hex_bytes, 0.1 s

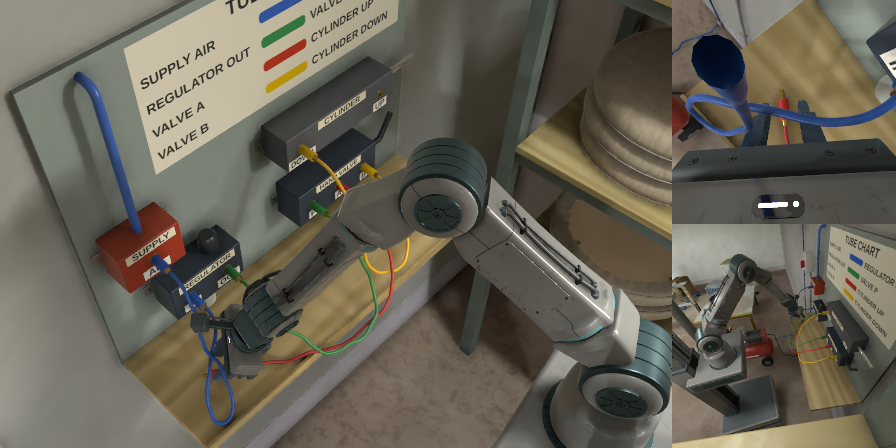R -206 1130 683, -47 87 10, -16 -20 97, 33. Base. Camera 1179, -1 75 66, 100 1 0

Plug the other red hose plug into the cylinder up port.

8047FC804800800800B45800800800
